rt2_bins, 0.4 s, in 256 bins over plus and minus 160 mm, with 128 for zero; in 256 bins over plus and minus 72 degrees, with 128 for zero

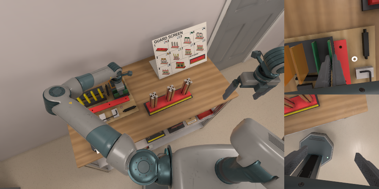R 380 -203 379, 0 0 -100, 0 -100 0, 128. L 570 407 76, 0 0 -100, -91 -41 0, 5. Base. Camera 24 229 1084, 46 3 -89, 1 -100 -3

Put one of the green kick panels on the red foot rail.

0 128 128 128 128 128 128 0 125 113 199 128 128 128 255 128 128 128
